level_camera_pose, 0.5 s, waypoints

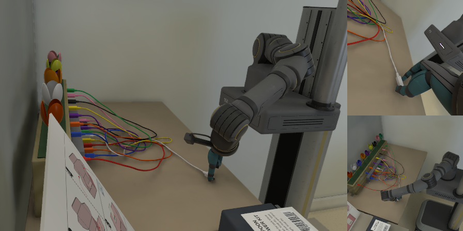R 138 398 707, -8 100 2, 27 0 96, 9, tips 13 24 105, 13 55 106, 6 36 59. Base. Camera 413, 3 33 94, 100 -10 0
R534599427492600502527500596009t500500500i500500500m500500500 B500500500

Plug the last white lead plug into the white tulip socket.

R534591427489599500501500600010t499499500i500499500m500501503
